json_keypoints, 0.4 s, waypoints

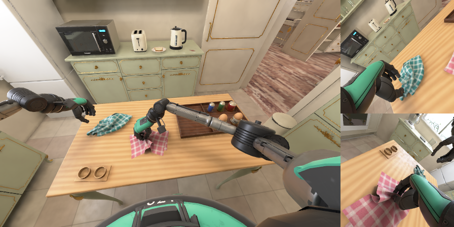R 413 75 44, 0 -1 -100, -6 100 -1, 0, tips 16 44 122, 21 58 125, 4 57 123, -13 54 122, -28 56 109. L 493 320 154, -1 -1 -100, -97 22 0, 30, tips 15 -25 124, 21 -69 126, 4 -69 125, -13 -70 122, -28 -72 109. Base. Head -8 46. Camera 90 -11 565, 67 -10 -74, -14 -99 0
{"right": {"points": [413.3, 75.9, 163.7, 413.7, 64.9, 43.8, 412.4, 84.9, 43.7], "thumb": [15.8, 43.9, 121.6], "index": [20.9, 57.8, 124.6], "middle": [3.9, 57.3, 123.4], "ring": [-12.8, 54.1, 121.9], "little": [-27.7, 56.4, 109.4]}, "left": {"points": [494.2, 321.2, 273.7, 469.3, 325.6, 153.8, 517.5, 314.5, 153.6], "thumb": [15.1, -24.6, 124.0], "index": [21.0, -68.9, 125.6], "middle": [3.9, -69.3, 125.0], "ring": [-12.6, -69.6, 121.6], "little": [-27.9, -71.9, 109.3]}, "base": [0.0, 0.0, 0.000], "head": [-0.140, 0.804]}

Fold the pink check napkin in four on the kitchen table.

{"right": {"points": [413.7, 75.6, 169.8, 413.8, 64.6, 49.9, 412.5, 84.5, 49.7], "thumb": [16.9, 54.1, 117.5], "index": [20.4, 48.4, 121.2], "middle": [4.1, 56.0, 123.0], "ring": [-12.8, 53.9, 121.9], "little": [-27.7, 55.4, 109.4]}, "left": {"points": [494.4, 321.3, 273.3, 469.5, 325.6, 153.4, 517.7, 314.6, 153.2], "thumb": [15.1, -24.5, 124.0], "middle": [3.9, -69.9, 125.4], "ring": [-12.5, -69.1, 121.9], "little": [-27.9, -72.1, 109.4]}, "base": [-0.1, 0.1, 0.000]}
